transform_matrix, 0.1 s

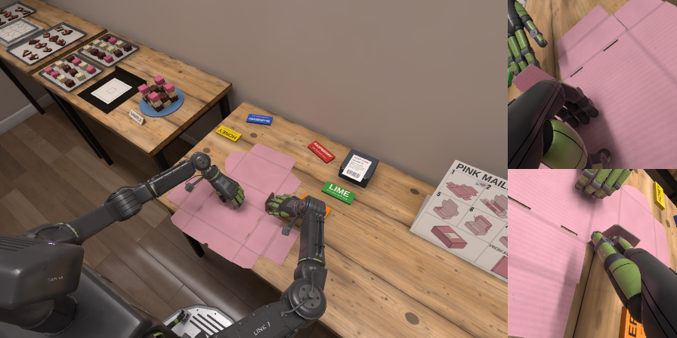R 600 -165 837, 6 -11 -99, 26 96 -9, 28, tips 56 104 74, 27 143 97, 3 152 104, -18 145 98, -39 121 88. L 553 86 817, 0 -1 -100, -3 100 -1, 42, tips 16 -20 123, 21 -77 125, 4 -76 125, -12 -79 122, -28 -81 109. Base. Camera 142 -389 1842, 47 37 -80, 54 -84 -8
right matrix: -0.964 0.260 0.058 0.600 0.253 0.962 -0.106 -0.165 -0.084 -0.087 -0.993 0.837; gripper: 0.028; thumb: 0.056 0.104 0.074; index: 0.027 0.143 0.097; middle: 0.003 0.152 0.104; ring: -0.018 0.145 0.098; little: -0.039 0.121 0.088
left matrix: -1.000 -0.026 0.005 0.553 -0.026 1.000 -0.006 0.086 -0.005 -0.006 -1.000 0.817; gripper: 0.042; thumb: 0.016 -0.020 0.123; index: 0.021 -0.077 0.125; middle: 0.004 -0.076 0.125; ring: -0.012 -0.079 0.122; little: -0.028 -0.081 0.109
base: 0.000 0.000 0.000

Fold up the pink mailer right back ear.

right matrix: -0.973 0.215 0.080 0.602 0.201 0.966 -0.160 -0.132 -0.112 -0.140 -0.984 0.836; gripper: 0.029; index: 0.027 0.144 0.096; middle: 0.004 0.152 0.103; ring: -0.017 0.144 0.097; little: -0.040 0.123 0.085
left matrix: -1.000 -0.029 0.000 0.550 -0.029 0.999 0.024 0.091 0.000 0.024 -1.000 0.799; gripper: 0.046; thumb: 0.015 -0.017 0.124; index: 0.021 -0.077 0.126; middle: 0.004 -0.077 0.125
